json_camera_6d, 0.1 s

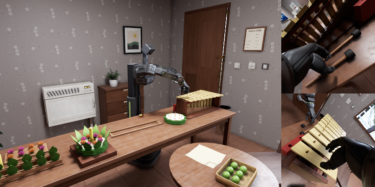R 452 -2 1850, 4 97 26, 83 -17 53, 42, tips 13 12 105, 20 67 105, 5 66 105, -9 34 53, -18 33 48. L 586 88 2237, -2 97 23, -56 -20 80, 28, tips 12 -19 104, 20 -59 105, 5 -59 105, -9 -34 55, -18 -33 50. Base. Camera 1488, -1 -97 -25
{"right": {"position": [0.452, -0.002, 1.850], "rotation": [-0.556, -0.194, 0.808, 0.830, -0.173, 0.530], "gripper": 0.042, "thumb": [0.013, 0.012, 0.105], "index": [0.020, 0.067, 0.105], "middle": [0.005, 0.066, 0.105], "ring": [-0.009, 0.034, 0.053], "little": [-0.018, 0.033, 0.048]}, "left": {"position": [0.586, 0.088, 2.237], "rotation": [-0.829, 0.113, -0.548, -0.559, -0.203, 0.804], "gripper": 0.028, "thumb": [0.012, -0.019, 0.104], "index": [0.020, -0.059, 0.105], "middle": [0.005, -0.059, 0.105], "ring": [-0.009, -0.034, 0.055], "little": [-0.018, -0.033, 0.050]}, "base": [0.000, 0.000, 0.000]}

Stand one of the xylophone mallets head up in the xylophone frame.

{"right": {"position": [0.396, -0.011, 1.815], "rotation": [-0.559, -0.200, 0.805, 0.829, -0.167, 0.534], "gripper": 0.041, "thumb": [0.013, 0.012, 0.105], "index": [0.020, 0.067, 0.105], "middle": [0.006, 0.067, 0.105], "ring": [-0.009, 0.034, 0.055], "little": [-0.017, 0.033, 0.049]}, "left": {"position": [0.587, 0.088, 2.237], "rotation": [-0.829, 0.113, -0.548, -0.559, -0.203, 0.804], "gripper": 0.028, "thumb": [0.013, -0.019, 0.105], "index": [0.020, -0.060, 0.105], "middle": [0.005, -0.059, 0.105], "ring": [-0.009, -0.034, 0.055], "little": [-0.018, -0.033, 0.050]}, "base": [0.000, 0.000, 0.000]}
